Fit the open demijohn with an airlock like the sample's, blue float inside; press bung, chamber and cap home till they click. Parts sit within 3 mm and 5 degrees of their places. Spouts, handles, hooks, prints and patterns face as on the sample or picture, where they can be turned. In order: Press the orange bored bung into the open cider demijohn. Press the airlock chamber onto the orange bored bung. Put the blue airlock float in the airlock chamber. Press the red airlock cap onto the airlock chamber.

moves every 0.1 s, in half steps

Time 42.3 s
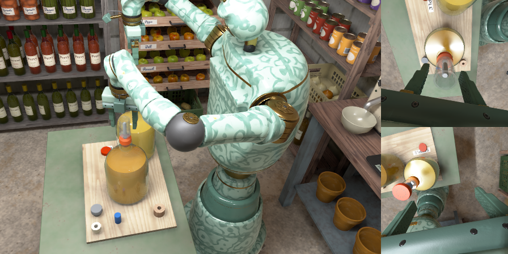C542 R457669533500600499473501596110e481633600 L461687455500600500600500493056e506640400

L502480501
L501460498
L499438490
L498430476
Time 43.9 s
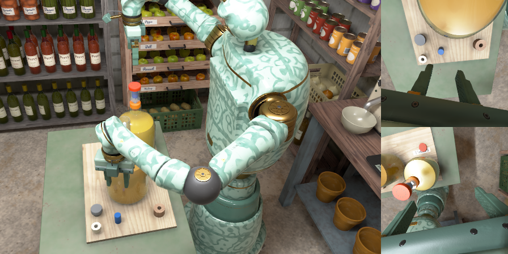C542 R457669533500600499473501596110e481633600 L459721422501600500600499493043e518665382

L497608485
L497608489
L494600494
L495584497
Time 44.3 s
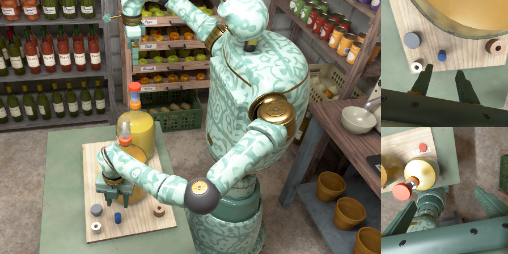C542 R457669533500600499473501596110e481633600 L457743420501600500600499493043e520678384

L496564500
L496544500499500502500
L497522501
L499506502
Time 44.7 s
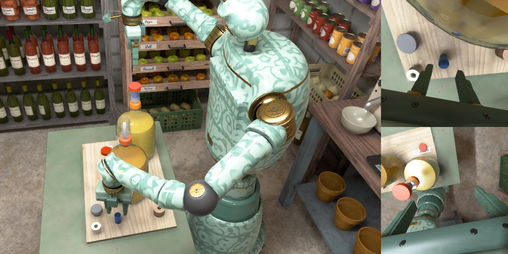C542 R457669533500600499473501596110e481633600 L456751420500600500600500493043e519684387

hold
hold
L499508502
L497518505
L499526506
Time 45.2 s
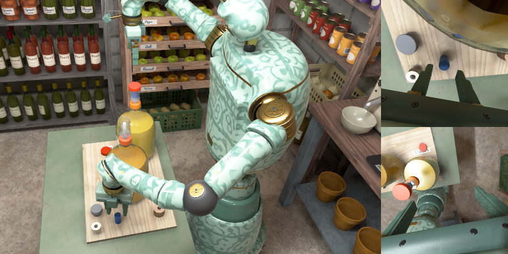C542 R457669533500600499473501596110e481633600 L456753420500600500600500493043e519685388

L500528504
L501522503
L502516501
hold
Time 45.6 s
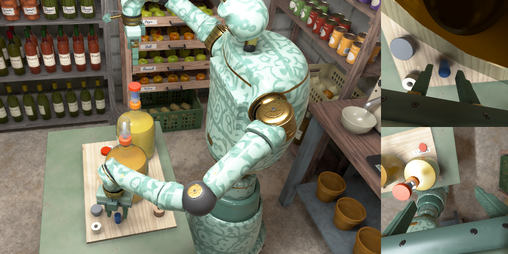C542 R457669533500600499473501596110e481633600 L456758421500600500600500493043e519688389

L500502500
hold
hold
L500498500500500500474
hold
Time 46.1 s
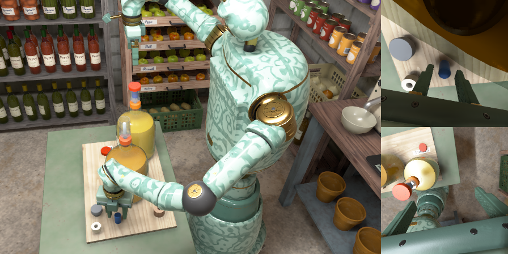C542 R457669533500600499473501596110e481633600 L456759421500600500600500493041e519688389

hold
hold
L502496501
L502480501500500500494
L501458498
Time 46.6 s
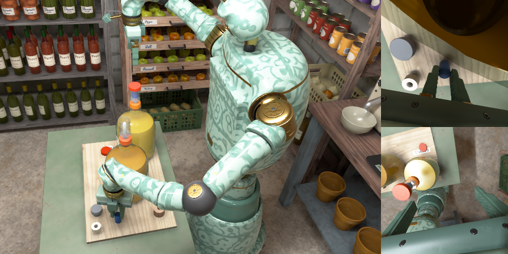C542 R457669533500600499473501596110e481633600 L456757421500600500600500493021e519687389

L500432500
L497414501
L496398502
L495388504
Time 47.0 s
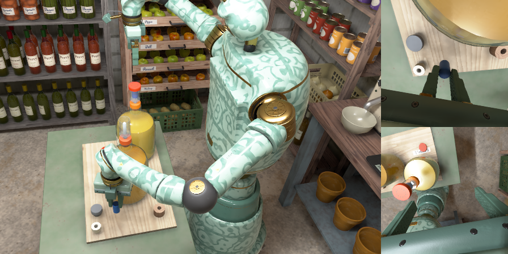C542 R457669533500600499473501596110e481633600 L456740421500600500600500493021e518679385

L492384507
L491384508
L489386512
L488386514
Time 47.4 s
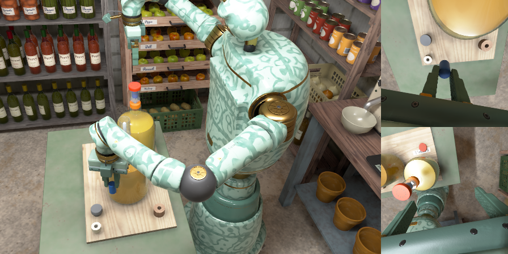C542 R457669533500600499473501596110e481633600 L454716423500600500600500493021e515665385

L487386518
L489386524
L492388530
L496390535
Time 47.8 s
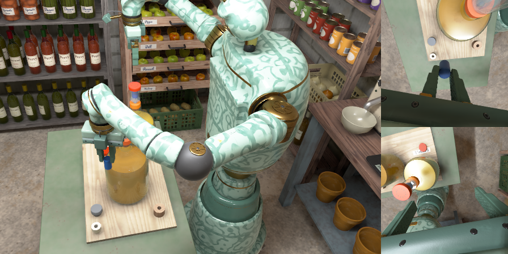C542 R457669533500600499473501596110e481633600 L452692427500600500600500493021e512650389

L505394544
L510398554
L519412568
L526428579
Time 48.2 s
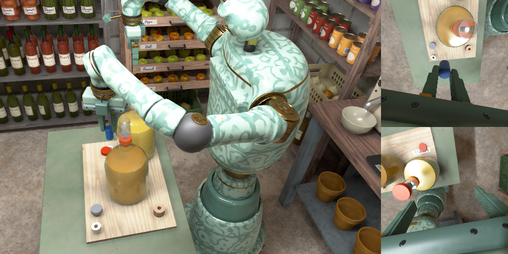C542 R457669533500600499473500596110e481633600 L454672438500600500600500493021e510634397

L530454581
L530476577502500501500
L524494562
L518502545
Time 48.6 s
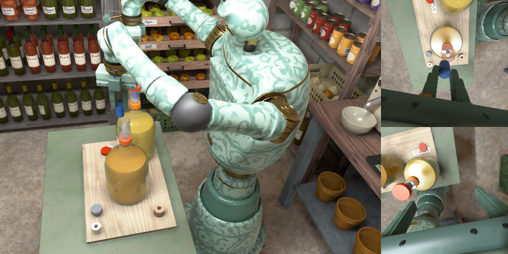C542 R457669534500600499473501596110e481633600 L459666454500600500600500493021e509628404

L509504524
hold
hold
hold
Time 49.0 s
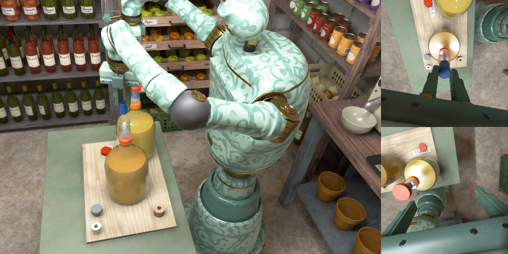C542 R457669533500600499473501596110e481633600 L460666457500600500600500493021e508627405

hold
L503504495
L503510490
L503514490
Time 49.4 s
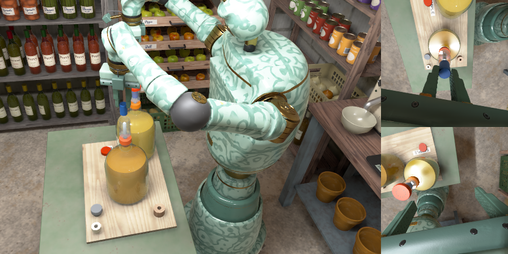C542 R457669534500600499473501596110e481633600 L461667456500600500600500493021e508628404

L503516495
L501518498
L500518500
L501518498
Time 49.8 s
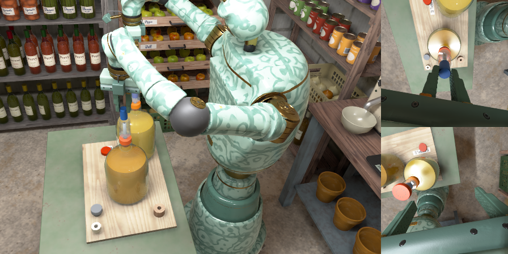C542 R457669533500600499473501596110e481633600 L461671455500600500600500493021e508631403

L503520499
L502522501
L502520501
L502520501
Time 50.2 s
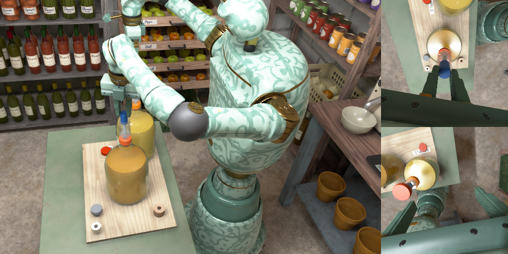C542 R457669533500600499473501596110e481633600 L461676455500600500600500493021e507633402

L503520499
L501516498
L500510500
hold
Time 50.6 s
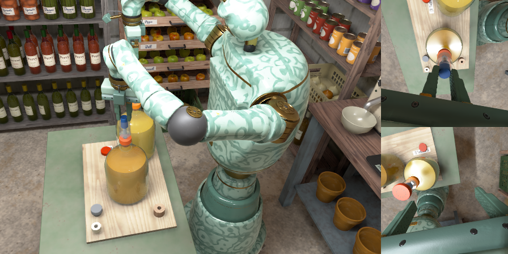C542 R457669533500600499473501596110e481633600 L461679455500600500600500493021e507636401

hold
hold
L502500501500500500513
hold
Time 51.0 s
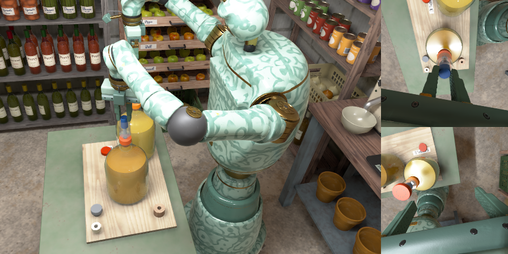C542 R457669533500600499473501596110e481633600 L461679455500600500600500493033e507636401

hold
hold
R493506496500504500460 L501488498
R481516489500514500460 L502470497
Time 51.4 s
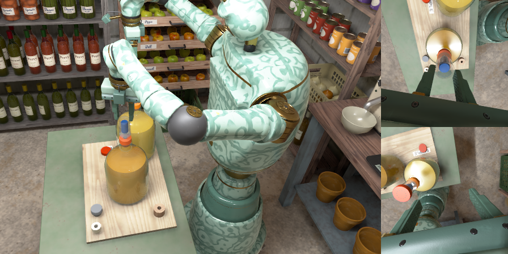C542 R456670533500600499475501597074e480633600 L461678455500600500600500493034e507635401

R464532479499526502477 L510458483
R450546471501540503500 L523454460
R442556465501552503500 L542468439
R441562462500560504500 L559494425
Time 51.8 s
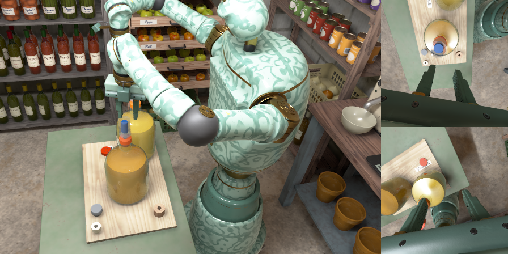C542 R445680527499600500506500600066e475637594 L467671446499600500600501493034e513630395

R444564466500562504500 L570522425
R446562469501564505500 L574546434
R450562471501566505500 L575562446
R454562472501566505500 L572572454
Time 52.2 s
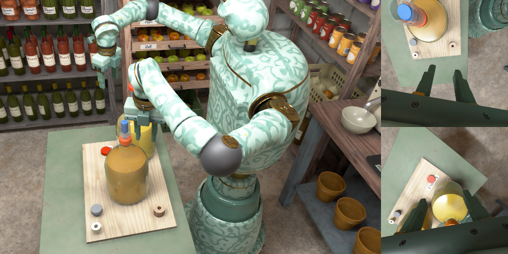C542 R434693520497600502550500587066e468644585 L482681433499600500600501493034e525636379

R460562473502564504500 L567572462
R462562474502564504500 L561566470
R465562476502564504500 L550554478
R469564478502564504500 L537540484
